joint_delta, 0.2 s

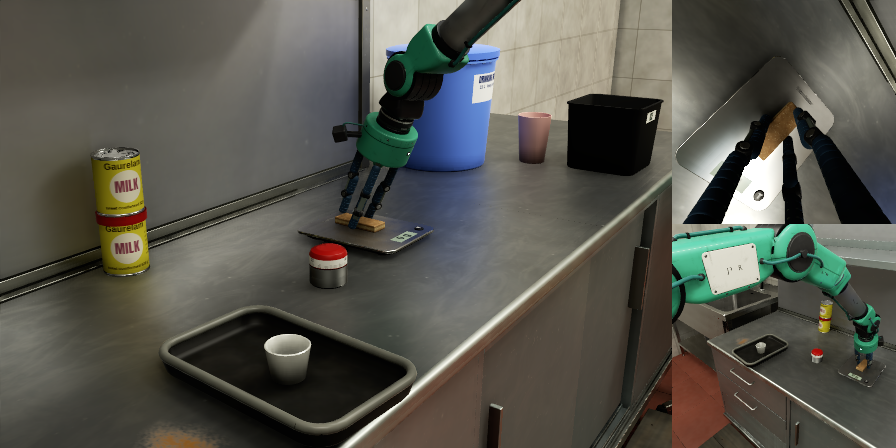R joints -35 52 23 54 9 27 74, 868 606 43, 29 28 -91, 65 64 41, 42. Torso joints 157. Camera -496 857 482, 94 -15 -31, -16 -99 -1

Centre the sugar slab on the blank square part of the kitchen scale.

R500500501501501498495515
